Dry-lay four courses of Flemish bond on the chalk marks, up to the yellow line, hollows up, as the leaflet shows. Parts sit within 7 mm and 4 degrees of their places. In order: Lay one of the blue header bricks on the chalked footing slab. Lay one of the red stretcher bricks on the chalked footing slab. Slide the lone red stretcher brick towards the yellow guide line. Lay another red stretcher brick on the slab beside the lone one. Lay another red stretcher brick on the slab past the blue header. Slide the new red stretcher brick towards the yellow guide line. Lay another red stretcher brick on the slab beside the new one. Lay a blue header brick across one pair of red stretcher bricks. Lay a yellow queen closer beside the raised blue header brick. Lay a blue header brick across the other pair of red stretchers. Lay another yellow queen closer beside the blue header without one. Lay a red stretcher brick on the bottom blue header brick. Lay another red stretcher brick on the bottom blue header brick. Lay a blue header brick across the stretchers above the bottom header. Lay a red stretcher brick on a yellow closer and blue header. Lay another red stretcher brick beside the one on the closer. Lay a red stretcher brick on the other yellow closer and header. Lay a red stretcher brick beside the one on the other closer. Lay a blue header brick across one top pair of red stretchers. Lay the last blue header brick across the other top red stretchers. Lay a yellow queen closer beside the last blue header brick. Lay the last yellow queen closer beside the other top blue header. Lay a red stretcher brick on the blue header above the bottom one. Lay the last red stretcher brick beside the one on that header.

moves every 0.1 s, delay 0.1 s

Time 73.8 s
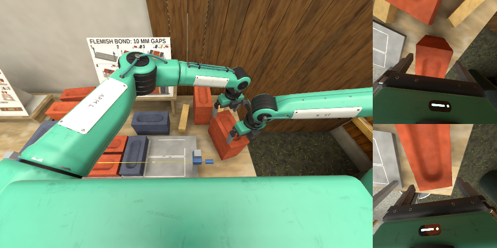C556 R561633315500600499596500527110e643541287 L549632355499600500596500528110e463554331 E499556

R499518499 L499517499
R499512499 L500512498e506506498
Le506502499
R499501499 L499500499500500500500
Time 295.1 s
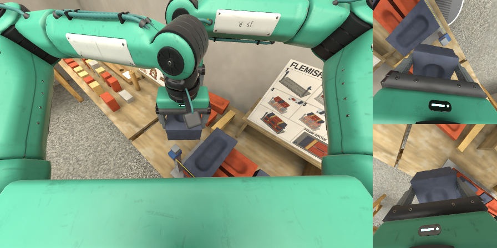C556 R497577339500600500600500499103e589526325 L496576300500600500400500500102e409529328 E499556

B473475436
B470472430
B468470424
B466469421
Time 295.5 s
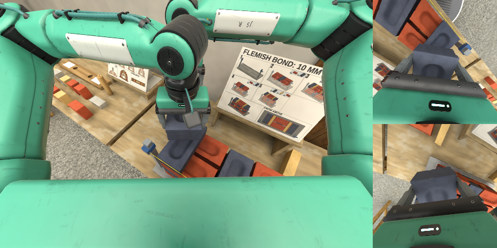C556 R497577339500600499600500499103e584526329 L495576300500600500400500500102e404529327 E499556

B464468416
B465467416
B464467415
B465467417
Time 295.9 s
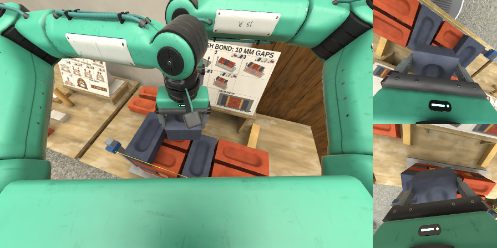C556 R497577339500600500600500499103e583526330 L495576300500600500400500500102e403529327 E499556

B466468420
B468470425
B470472429
B473475435
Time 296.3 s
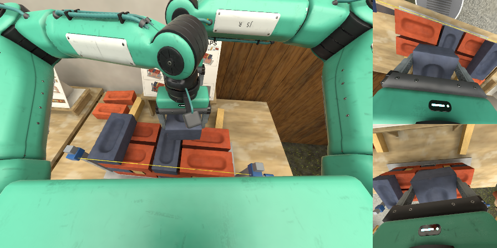C556 R497577340500600500600500499103e583526329 L495576300499600500400499500102e403529327 E499556

B476478443
B480481452
B484484460
B488488470
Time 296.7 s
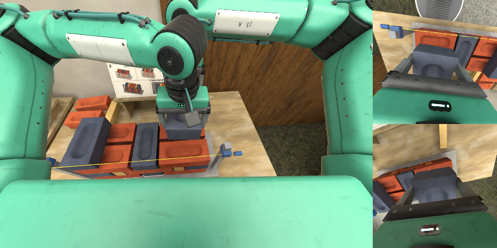C556 R497577340500600500600500499103e585526328 L495576301499600500400499500102e405529328 E499556

B492491480
B496496491
hold
hold
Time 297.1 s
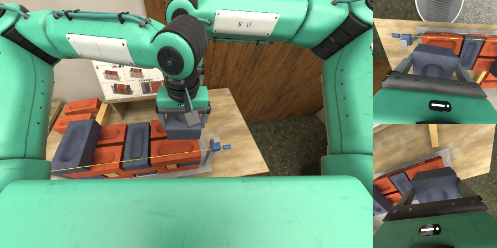C556 R497577340500600500600500499103e587526326 L495576301499600500400499500102e408529329 E499556

hold
hold
hold
R501504499500498500500 L503504498500498500500
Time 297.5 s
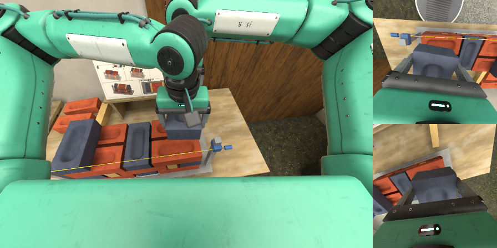C556 R497577340500600500600500499103e588526326 L495576301500600500400500500102e409529328 E499556

R500513500500496500500 L505513500500496500500
R500525502500494500500 L508525502500494500500
R501530503500493500500 L511530503500493500500
R502528501500494500500 L510527501500494500500
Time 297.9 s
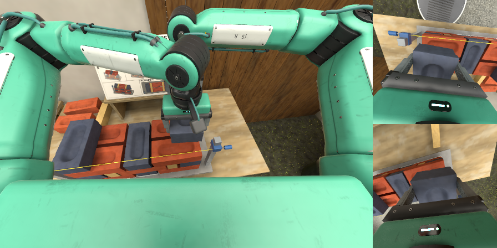C556 R497588341500600499600500507103e589532327 L499587302500600500400500492102e412535330 E499556

R502519500501495500500 L508519500501495500500
R501510499501497500500 L505511499501497501500
R500504498500498500500 L502505498
R500499498 L500499498500499500500
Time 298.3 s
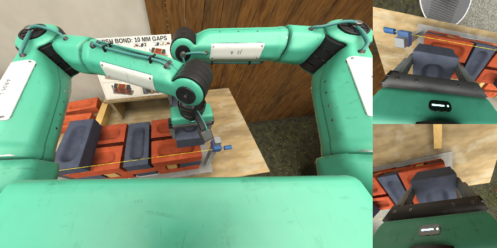C556 R497595341500600500599500512103e589536328 L501594303499600500401499487102e414538332 E499556

hold
hold
hold
R499505498501499500500 L500505498
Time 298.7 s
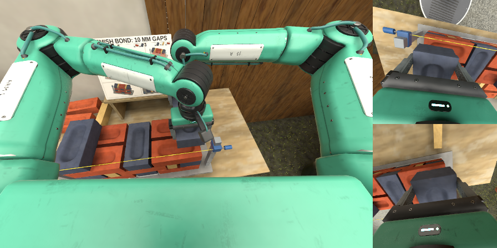C556 R497596341500600499599500512103e589536328 L501595303500600500401500487102e414539332 E499556

R499515498 L500516498
R499528498 L499528498500499501500
R499534497 L499533497
R501531493 L500530492
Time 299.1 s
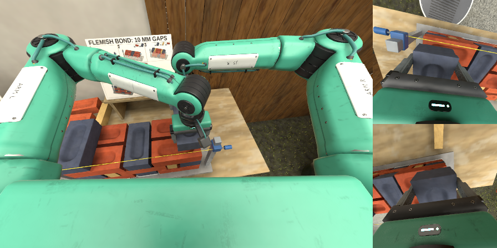C556 R497607341500600500599500512103e589543329 L501607302499600500401499486102e415546333 E499556

R502521489 L501520489
R501512490 L501512490
R501511494500500500510 L500511493500500500510
R500506497500500500503 L499506497500500500503
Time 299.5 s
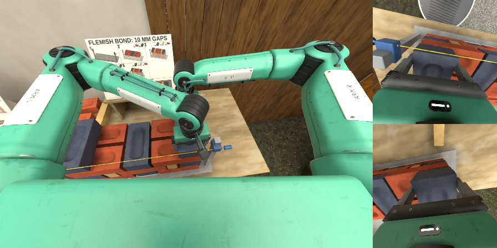C556 R497616338500600500599500512108e589548329 L501615300499600500401499486110e417552333 E499556

hold
L500500499
hold
hold
